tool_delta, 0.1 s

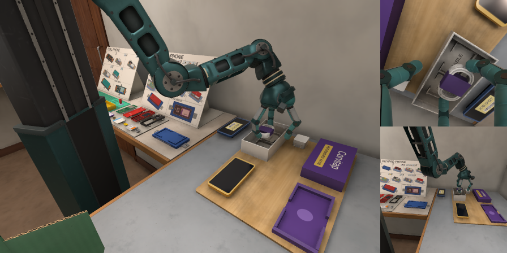R 238 348 567, 0 100 0, -73 0 68, 78, tips 0 -46 153, 41 24 153, -41 24 153. Base. Camera 1276, -4 48 87, 100 7 0

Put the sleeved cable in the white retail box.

R500501513500500500485t500500500i492496499m508496499 B500500500
